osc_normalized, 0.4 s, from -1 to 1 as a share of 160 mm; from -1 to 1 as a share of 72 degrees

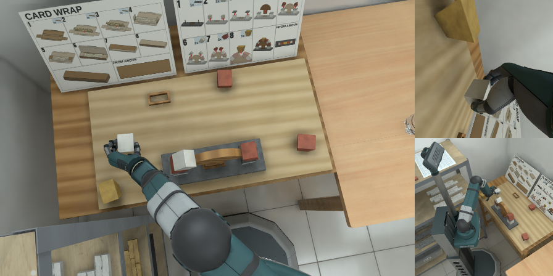R 313 603 91, 65 29 -71, -35 93 6, 45, tips 16 16 124, 22 75 125, 4 77 125. Base. Camera 216 297 1087, 21 7 -98, 35 -94 1

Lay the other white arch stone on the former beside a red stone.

[0.263, -0.369, 0.464, 0.099, 0.147, -0.191, 0.36, 0.000, 0.000, 0.000, 0.000, 0.000, 0.000, 0.000, 0.000, 0.000, 0.000, 0.000, 0.000]
